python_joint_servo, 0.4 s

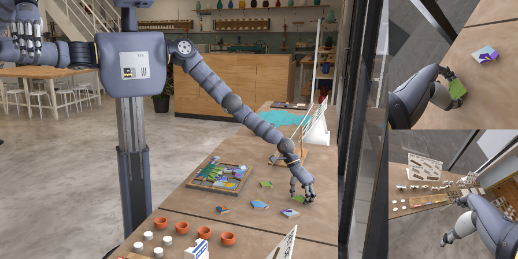R joints 109 69 -67 108 -94 98 -142, 479 -340 639, 0 0 -100, 100 0 0, 96, tips 15 -12 123, 21 106 124, 4 106 125, -13 107 122, -28 104 102. L joints 25 37 -10 32 59 -29 -25, 537 575 16, 0 0 -100, -96 -28 0, 52, tips 15 -12 124, 24 -78 126, 7 -79 125, -10 -40 60, -21 -39 55. Torso joints 914. Camera 1532 -256 696, -90 33 -29, 35 94 -1
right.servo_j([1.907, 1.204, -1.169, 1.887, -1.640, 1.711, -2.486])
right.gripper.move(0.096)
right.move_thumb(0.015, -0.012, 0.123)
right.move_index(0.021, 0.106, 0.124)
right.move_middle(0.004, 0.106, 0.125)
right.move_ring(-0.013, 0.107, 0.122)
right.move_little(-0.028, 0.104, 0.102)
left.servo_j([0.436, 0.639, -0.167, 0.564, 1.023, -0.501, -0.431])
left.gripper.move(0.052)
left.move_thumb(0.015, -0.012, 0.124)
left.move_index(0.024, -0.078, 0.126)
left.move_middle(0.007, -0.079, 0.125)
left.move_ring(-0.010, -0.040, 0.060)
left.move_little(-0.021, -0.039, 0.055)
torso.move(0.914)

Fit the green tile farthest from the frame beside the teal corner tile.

right.servo_j([1.908, 1.206, -1.168, 1.890, -1.639, 1.712, -2.484])
left.servo_j([0.235, 0.763, -0.130, 0.957, 0.828, -0.636, -0.020])
left.gripper.move(0.037)
left.move_thumb(0.016, -0.020, 0.124)
left.move_index(0.024, -0.075, 0.125)
left.move_middle(0.007, -0.075, 0.124)
left.move_ring(-0.010, -0.041, 0.058)
left.move_little(-0.021, -0.040, 0.053)
